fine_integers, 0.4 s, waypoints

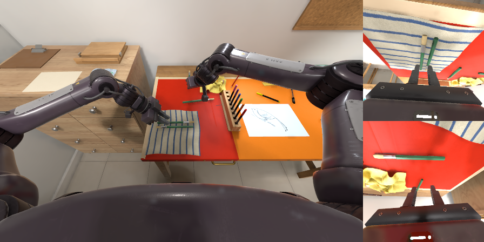R 651 -63 843, 59 17 -79, -29 96 -1, 36. L 448 70 811, 2 -62 -78, 100 3 0, 21. Base. Head 0 56. Camera 127 1 1284, 56 0 -83, 0 -100 0
65122,-6347,84278,-3644,24512,1187,3596,44834,7007,81143,18016,18563,-6281,2079,0,0,0,-2,9769

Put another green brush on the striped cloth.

77688,-5083,79807,406,24426,-231,3596,46282,10477,84741,17629,19887,-5262,3393,1,26,2,-26,9766
